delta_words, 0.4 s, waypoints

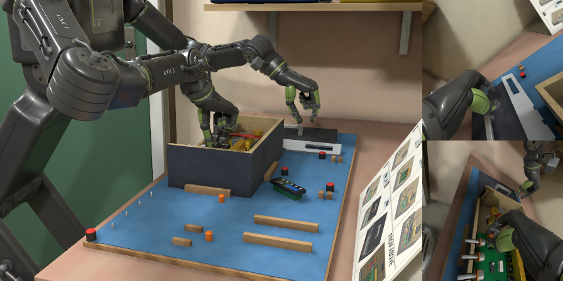R 6 321 1046, 1 100 2, 67 -2 75, 3, tips 15 37 124, 24 54 125, 7 55 125, -10 42 59, -22 41 54. L 248 301 1196, 17 98 -6, -93 18 33, 8, tips 15 -31 124, 16 -64 125, 6 -44 74, -10 -40 66, -21 -39 60. Base. Camera 390, 0 29 96, 100 1 0

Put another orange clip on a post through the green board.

R down 2 tipaway 0 close 3t501508498i499497499m500498499r500500501l500500500 L right 0 tipaway 0 close 1t500500500i500502500m500500500r500500500l500500500 B500500500
